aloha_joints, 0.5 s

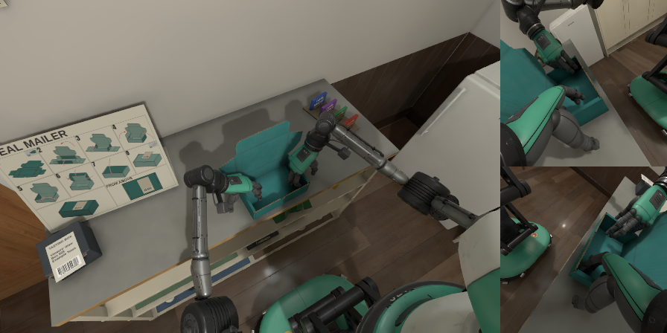R joints 54 19 -36 80 63 -103 -53, 503 -105 845, -12 -26 -96, -6 96 -26, 52, tips 15 16 124, 24 82 125, 6 83 125, -10 40 67, -21 40 59. L joints 53 27 -34 75 80 -94 -58, 515 127 844, -16 -1 -99, -1 100 -1, 85, tips 15 2 125, 23 -99 126, 6 -96 125, -10 -38 67, -22 -39 59. Torso joints 232. Base. Camera 222 260 1578, 47 -25 -85, -46 -89 0
[0.921, 0.467, -0.595, 1.314, 1.404, -1.636, -1.016, 0.88, 0.015, 0.002, 0.125, 0.023, -0.099, 0.126, 0.006, -0.096, 0.125, -0.010, -0.038, 0.067, -0.022, -0.039, 0.059, 0.935, 0.335, -0.624, 1.396, 1.098, -1.797, -0.917, 0.54, 0.015, 0.016, 0.124, 0.024, 0.082, 0.125, 0.006, 0.083, 0.125, -0.010, 0.040, 0.067, -0.021, 0.040, 0.059, 0.232, 0.000, 0.000, 0.000]

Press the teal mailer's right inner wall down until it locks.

[0.930, 0.450, -0.610, 1.271, 1.398, -1.641, -1.027, 0.87, 0.015, 0.002, 0.125, 0.023, -0.096, 0.126, 0.006, -0.096, 0.125, -0.010, -0.041, 0.073, -0.021, -0.039, 0.059, 0.951, 0.321, -0.631, 1.337, 1.104, -1.812, -0.930, 0.49, 0.015, 0.016, 0.124, 0.024, 0.078, 0.125, 0.006, 0.078, 0.125, -0.010, 0.042, 0.075, -0.022, 0.039, 0.059, 0.231, 0.000, 0.000, 0.000]
